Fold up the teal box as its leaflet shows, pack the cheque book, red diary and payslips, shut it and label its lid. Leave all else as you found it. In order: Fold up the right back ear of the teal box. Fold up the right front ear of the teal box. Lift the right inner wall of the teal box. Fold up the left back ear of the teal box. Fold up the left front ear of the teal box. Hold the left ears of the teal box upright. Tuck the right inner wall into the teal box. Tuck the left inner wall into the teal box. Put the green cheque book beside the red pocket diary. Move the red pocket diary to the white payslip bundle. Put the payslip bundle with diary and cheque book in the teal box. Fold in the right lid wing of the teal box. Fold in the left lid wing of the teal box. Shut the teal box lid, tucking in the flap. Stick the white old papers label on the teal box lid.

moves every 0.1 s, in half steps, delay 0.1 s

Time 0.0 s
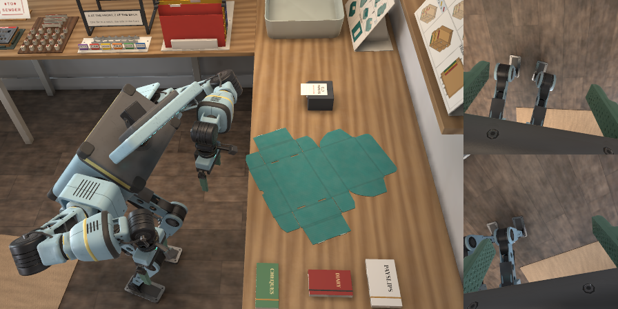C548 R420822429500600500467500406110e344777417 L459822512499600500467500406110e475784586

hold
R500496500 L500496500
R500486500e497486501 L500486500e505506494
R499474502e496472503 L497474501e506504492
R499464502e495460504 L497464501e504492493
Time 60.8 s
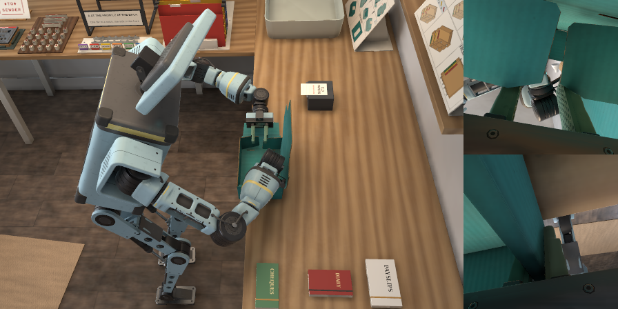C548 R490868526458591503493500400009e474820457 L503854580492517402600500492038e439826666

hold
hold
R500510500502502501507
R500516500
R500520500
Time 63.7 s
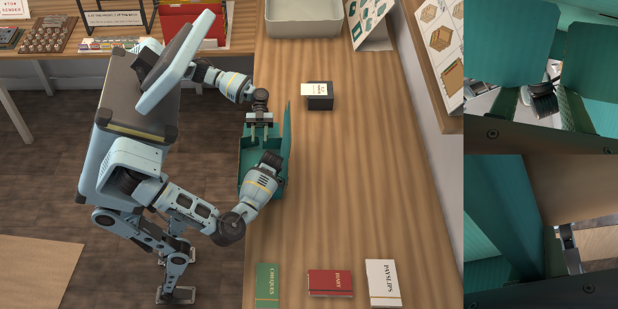C548 R491870526461592502493500400009e474821458 L503854580492518402600500492039e439826666

R496524500
R496528500
R496532500
R496532500
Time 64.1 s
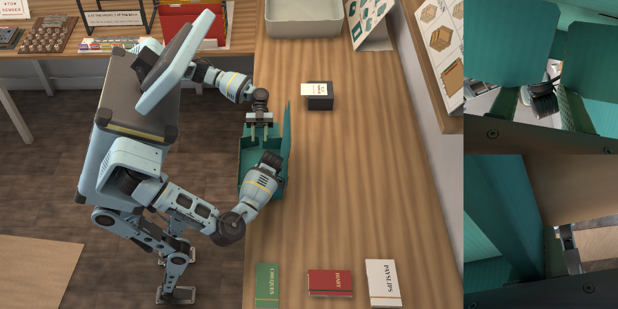C548 R491871526461592502494500400009e474821458 L503854580492518402600500492039e439826666

R493532501
R493532501502504513507
R493532501
R493532501
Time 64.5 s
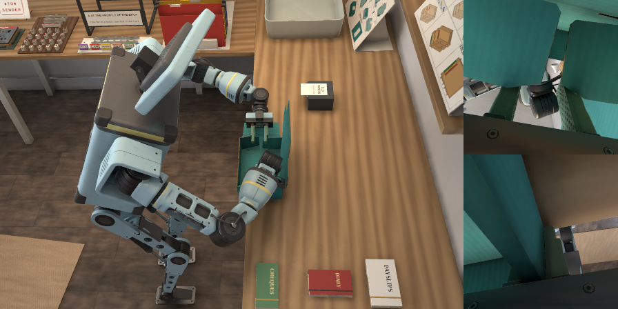C548 R491871526463593502494500400010e474821457 L503854580492518402600500492039e439826666

hold
R491534500
hold
hold
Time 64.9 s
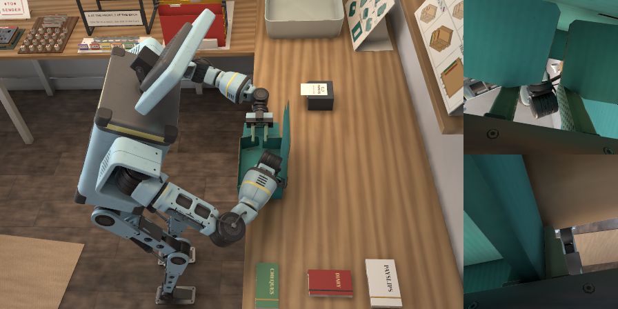C548 R491871526464593502494500400010e474821457 L503854580492518402600500492039e439826666

hold
hold
hold
hold
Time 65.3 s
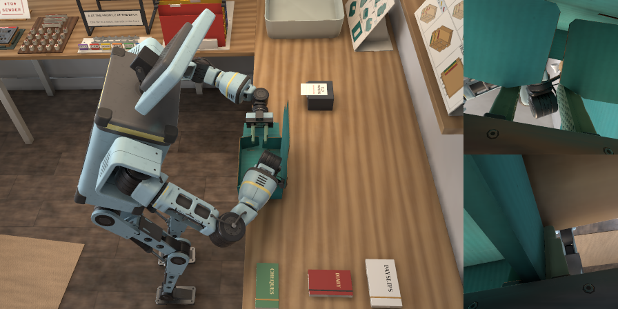C548 R491871526464593502494500400010e474821457 L503854580492518402600500492039e439826666

hold
R491528500501504519490 L497484528507500499461
R491526500 L492462559516500499500
R489524499 L490462588524498497500
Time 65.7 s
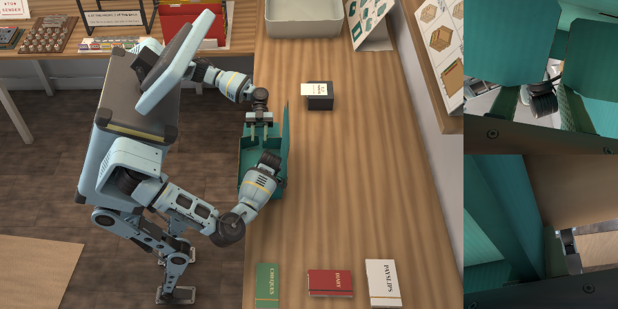C548 R491871526464593502493500400009e474821457 L502853582492520402600500492034e438824668

L488480602529498497500
L487492608530500498500
L485498607531500496500e467432541
L481512596531504492500
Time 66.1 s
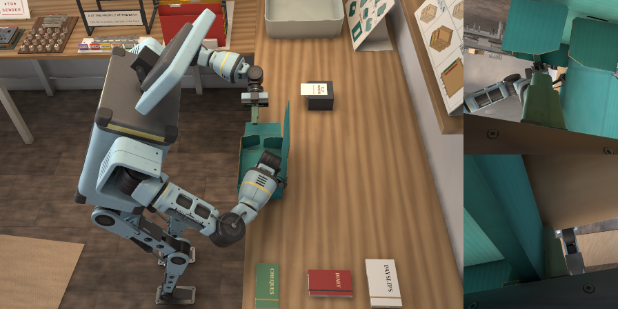C548 R491871526464593503492500400009e474821457 L499848602494539408600499493000e431810679

L482530583533508488500
L481544567532512485500
L483550554531514484500
L484554548531516484500
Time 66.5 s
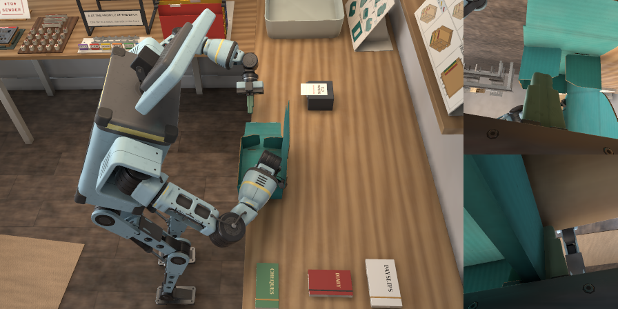C548 R491871526464593503492500400009e474821457 L494853621495560420599492487000e425801685

L483556545532516483500
L483556545530516482500
L485558542526514484500
L492564525518508491500
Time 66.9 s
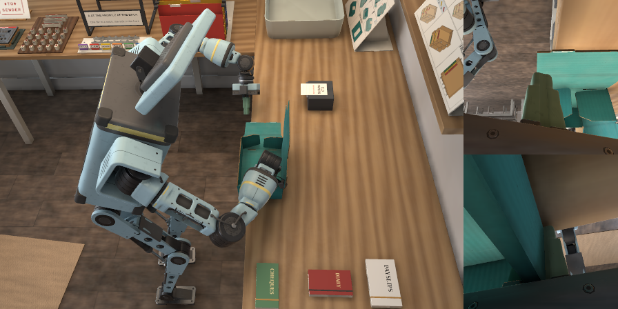C548 R491871526464593503492500400009e474821457 L490864631496577436595483473000e422798686

L498572504
L502564488
L502550479500500500500
L502528465
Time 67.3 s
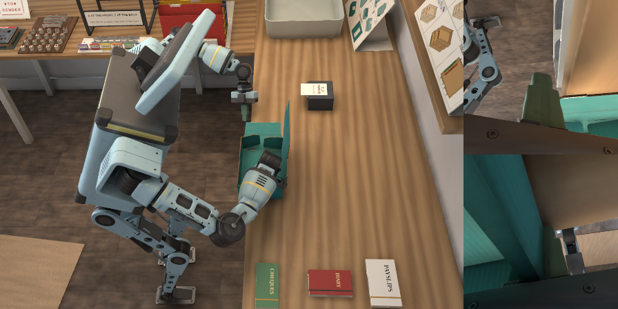C548 R491871526464593503492500400009e474821457 L489878633496582443593482469000e423802685

L499510454500498500500
L501492464501490507500
L501482480500482513500e505488503
L501476480499478515500
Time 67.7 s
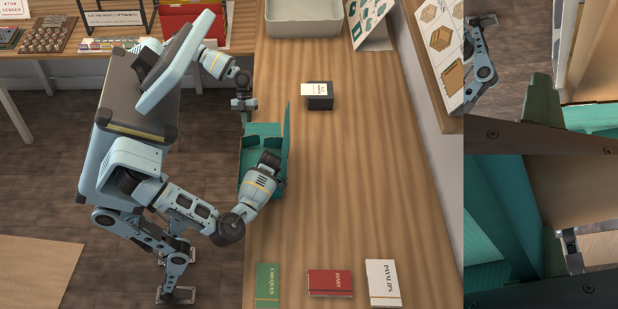C548 R491871526464593503492500400009e474821457 L488881626497582443594484471000e424805684

L502474479499476515500
L504474475501478516500
R490524497502500517500 L505472473499480515500
L506460485499486511500
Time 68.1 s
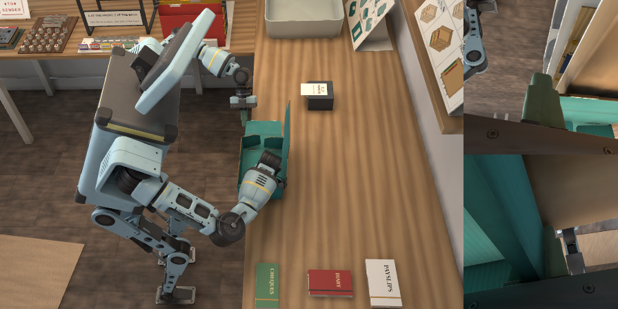C548 R491871526465593503491500400009e473821457 L488875623497582443599495487000e424802685

L507448490499496502500
R489524494 L510450489501512494500
L509456487503526486500
L510462485504534484500
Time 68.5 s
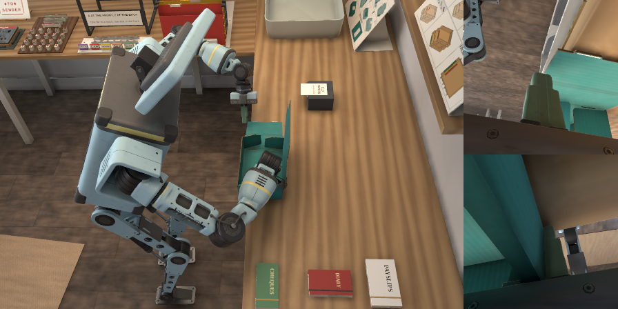C548 R491871526465593504490501400009e473821457 L489866620497582444599497490000e424799685

L508466484504536484500
L508470484505534482500
L507474483505534482500
L507476483504534484500
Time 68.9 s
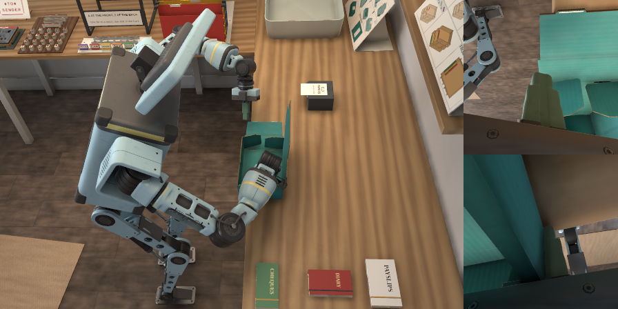C548 R491871526465593504490501400009e473821457 L490858617494585447592485465000e427799685

L508480484504534484500
L508482484504534484500
L508484484505534482500
L508486484505532482500
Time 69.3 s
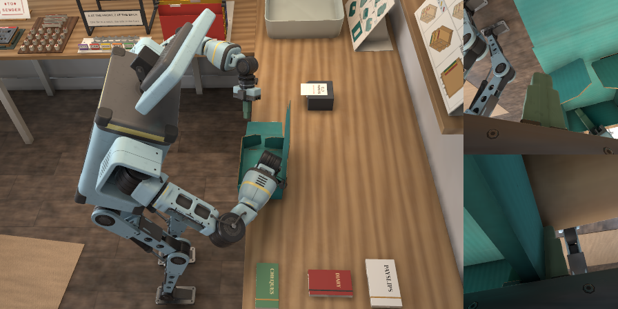C548 R491871526465593504490501400009e473821457 L491853614492587452578475442000e431800683

L508488484504532484500
L509488487504534484500
L506490488504534484500
L505492487505534482500e513496496
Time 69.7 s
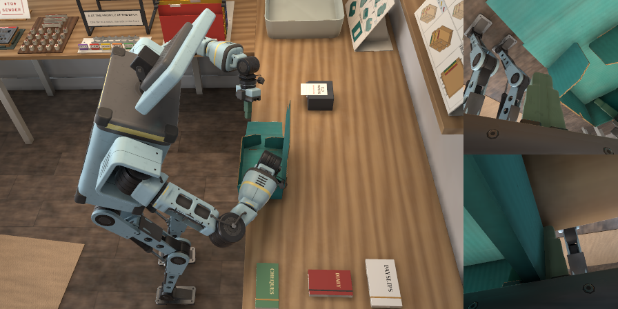C548 R491871526465593504490501400009e473821457 L492850611492590456557468424000e434801681

L504492488505534482520
L500496496505534482500
L498500504504534484539
L499500506504534484500
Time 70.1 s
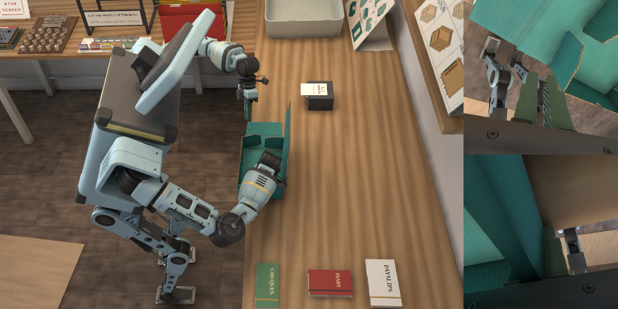C548 R491871526465593504490501400009e473821457 L492848609494592461531464412016e437801681

L503500508505532482530
L506500510505532482500
L507502508504532484500
L507502504503520490500
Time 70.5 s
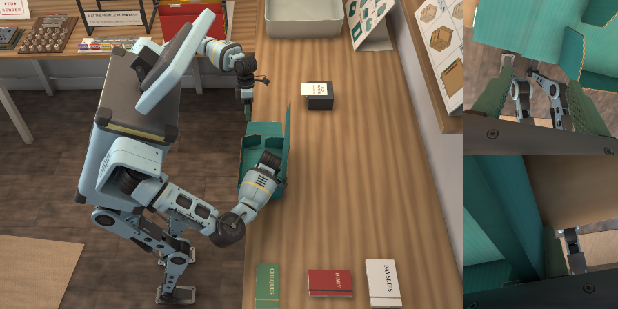C548 R491871526465593504491501400009e473821457 L492848610497593464503465407060e435800681

hold
hold
hold
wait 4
R489516494 L513542489
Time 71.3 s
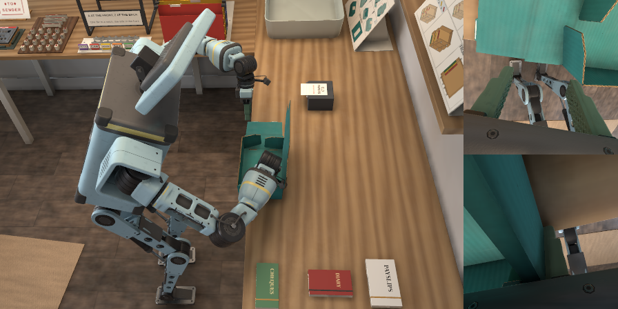C548 R491871526465593504491501400009e473821457 L492848611499594466494466406060e435800681

R489508494 L522578475499498502500
L518570462
R488508496 L508538455
L503520447
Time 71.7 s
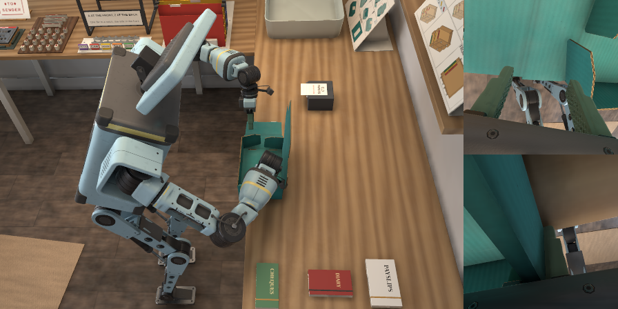C548 R491871526463593504491500400009e474821457 L495859606498594465495465406060e439807678

R487510495500496513500 L502514449
R485510494500494513500 L501506469
R484510496502494514500 L500500496499498502460
L498490538498494504460e484476521
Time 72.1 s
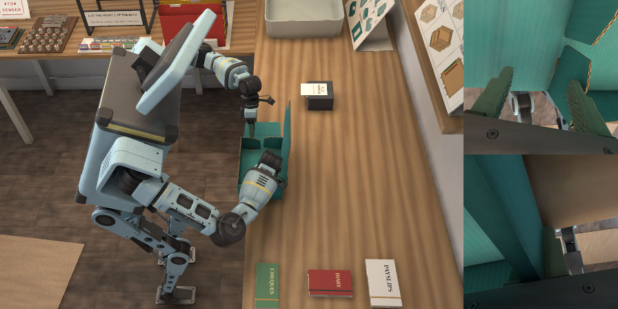C548 R491871526463593503493500400009e474821457 L495862597498594466495466406060e444811673

L498484569499488506460
R488516498 L495484565496478512460
R488520498 L493488544494472515500
R488520498 L495492531493468517500
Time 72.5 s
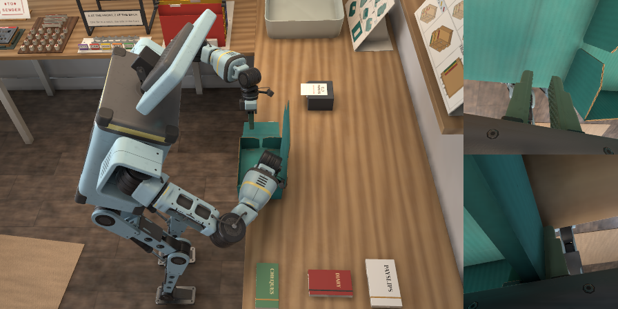C548 R491871526464593503494500400009e474822457 L495859607497593464505464407012e438806678

L497492528495468518500
L496492529495468518500
L494492529493468517500
L496494529493468517500
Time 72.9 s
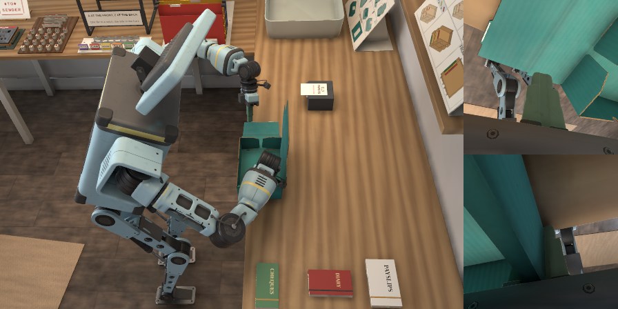C548 R491871526465593503493500400009e473822457 L493857613494591459532463413000e434803681

R488518498 L497496528495468518500
L497500528495470518500
L496502529494470515500
L496506529494468515500
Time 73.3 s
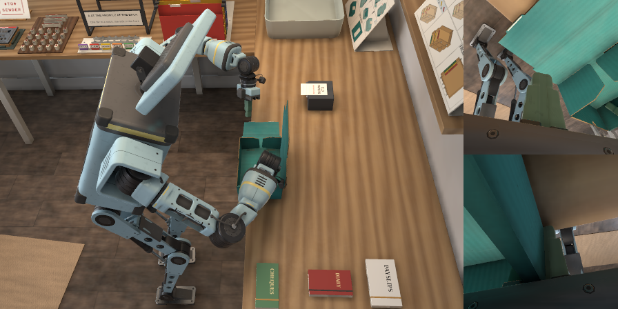C548 R491871526465593503493500400009e473822457 L492856619493588454556465425000e430800684

L496512529493468517500
L496518529493468517500
L495524531495468518500
L493528530495468518500
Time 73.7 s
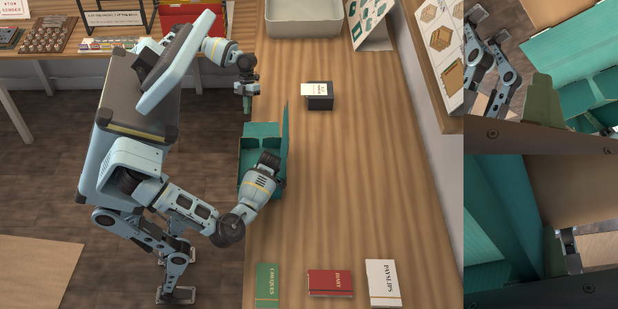C548 R491871526465593503494500400009e473822457 L491858626494585448576470442000e425797686

L493530530493468517500
L495532531494468515500
L496530529494472515500
L497518519497482510500
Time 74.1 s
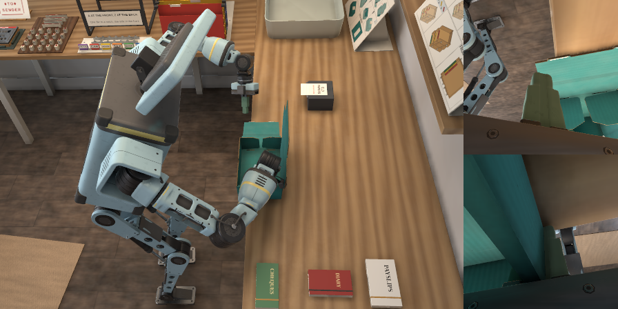C548 R491871526465593503494500400009e473822457 L489864632496583444591479464000e421796687

L502508505
hold
hold
L505536494500502500500
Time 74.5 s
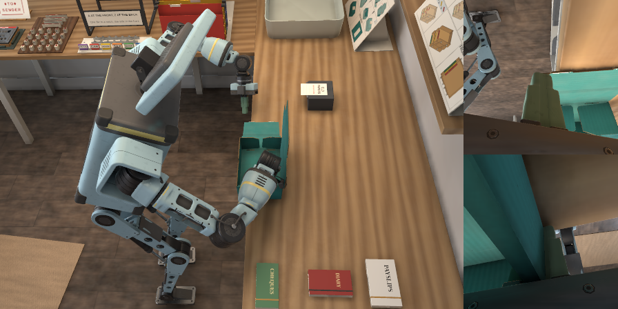C548 R491871526465593503494500400009e473822457 L489866635497582442594483472000e420796687

L508568489
L506568480500502500500
L505546478
L500524466e511512492
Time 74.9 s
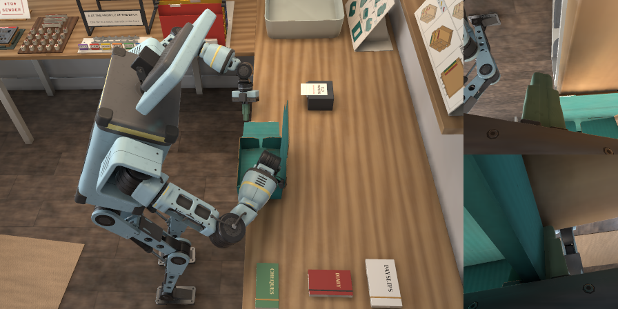C548 R491871526465593503494500400009e473822457 L490877632497582442594483470000e423802685

L500508457500498500500e509504496
L502490465499490506500
L501484480500482513500
L501476480499478515500
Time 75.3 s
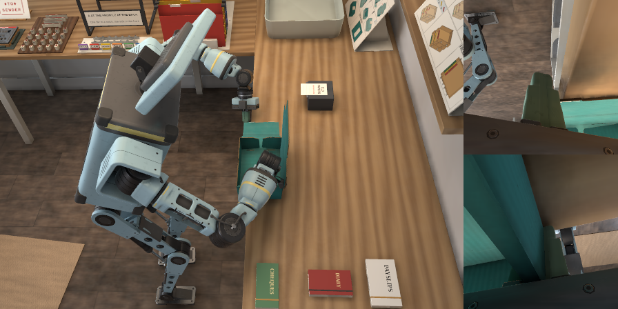C548 R491871526465593502494500400009e473821457 L489879626497582443595484473000e425804684

L501476476499478515500
L503476472499478515500
L504476475499478515500
L507464474497486510500
